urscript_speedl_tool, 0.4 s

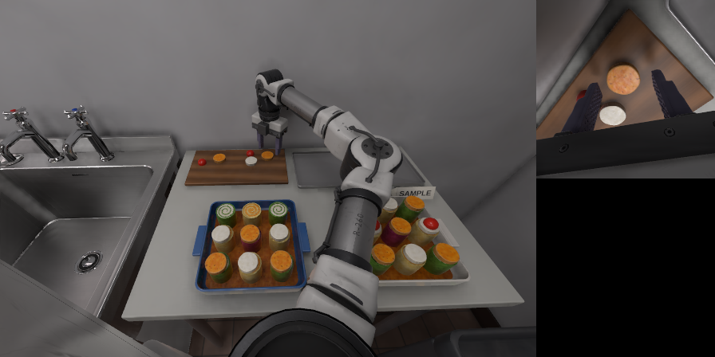R 4 455 610, 0 100 0, 83 0 -56, 61. Base. Head 22 45. Camera 509, 0 71 71, 100 0 0

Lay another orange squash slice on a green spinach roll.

speedl(in_tool([-0.010, -0.009, 0.049, 0.00, 0.00, 0.00]), a=5)
rq_move(126)
set_base([0.000, 0.000, 0.000])
set_head([0.00, 0.00])
